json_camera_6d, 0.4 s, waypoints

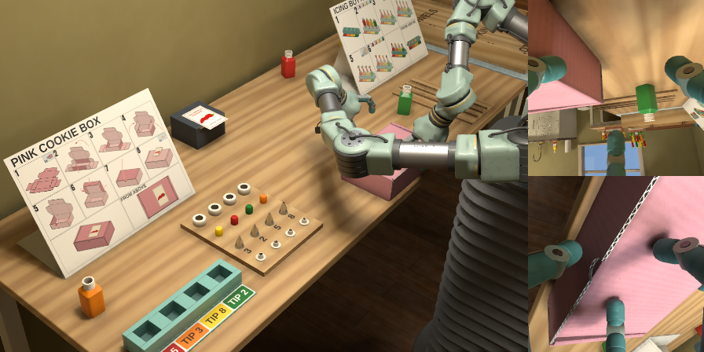R 395 -51 1853, -30 60 74, -71 -66 25, 66, tips 0 -39 146, 36 21 147, -37 21 147. L 266 -147 1952, 49 38 79, -82 -11 56, 88, tips 0 52 147, 45 -26 147, -45 -26 146. Base. Camera 1123, 1 -81 -59
{"right": {"position": [0.395, -0.051, 1.853], "rotation": [-0.644, 0.449, -0.620, -0.705, -0.663, 0.252], "gripper": 0.066, "thumb": [0.000, -0.039, 0.146], "index": [0.036, 0.021, 0.147], "middle": [-0.037, 0.021, 0.147]}, "left": {"position": [0.266, -0.147, 1.952], "rotation": [-0.296, 0.920, -0.258, -0.822, -0.108, 0.559], "gripper": 0.088, "thumb": [0.000, 0.052, 0.147], "index": [0.045, -0.026, 0.147], "middle": [-0.045, -0.026, 0.146]}, "base": [0.000, 0.000, 0.000]}

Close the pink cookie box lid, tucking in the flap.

{"right": {"position": [0.395, -0.059, 1.847], "rotation": [-0.644, 0.443, -0.623, -0.705, -0.661, 0.257], "gripper": 0.050, "thumb": [0.000, -0.028, 0.146], "index": [0.026, 0.014, 0.147], "middle": [-0.027, 0.015, 0.147]}, "left": {"position": [0.260, -0.154, 1.954], "rotation": [-0.296, 0.920, -0.257, -0.823, -0.108, 0.558], "gripper": 0.071, "thumb": [0.000, 0.040, 0.147], "index": [0.035, -0.020, 0.147], "middle": [-0.034, -0.020, 0.146]}, "base": [0.000, 0.000, 0.000]}
